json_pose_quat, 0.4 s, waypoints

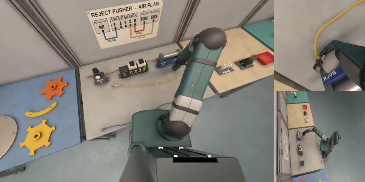R 621 -227 900, 60 -60 -52, -13 57 -81, 3, tips 19 34 106, 18 58 107, 6 45 62. Base. Head 0 64. Camera 2 173 1628, 44 0 -90, 0 -100 0
{"arm": {"position": [0.621, -0.227, 0.900], "rotation": [0.256, -0.203, 0.848, -0.417], "gripper": 0.003, "thumb": [0.019, 0.034, 0.106], "index": [0.018, 0.058, 0.107], "middle": [0.006, 0.045, 0.062]}, "base": [0.000, 0.000, 0.000], "head": [0.003, 1.117]}

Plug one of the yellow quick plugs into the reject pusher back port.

{"arm": {"position": [0.646, -0.220, 0.899], "rotation": [0.247, -0.269, 0.839, -0.403], "gripper": 0.000, "thumb": [0.018, 0.041, 0.102], "index": [0.019, 0.052, 0.104], "middle": [0.006, 0.045, 0.061]}}
